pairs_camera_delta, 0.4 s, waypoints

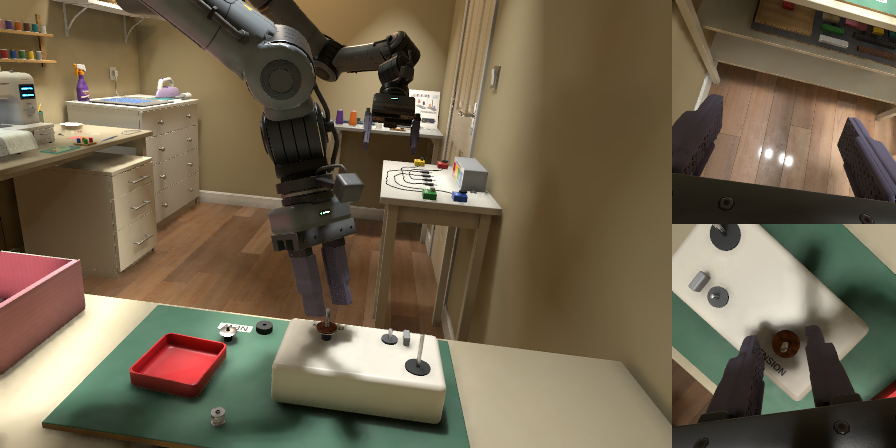R -10 94 559, 19 98 7, -70 19 -69, 36. L 120 -176 1007, -12 90 -42, -99 -12 3, 94. Base. Camera 1190, 7 -94 -33

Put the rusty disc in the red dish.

R: position x=-1 y=+22 z=+7 rotation rx=+0.0 ry=+0.1 rz=-0.1 | L: position x=+0 y=+0 z=+0 | base forward=+0 left=+0 turn_left=+0.0
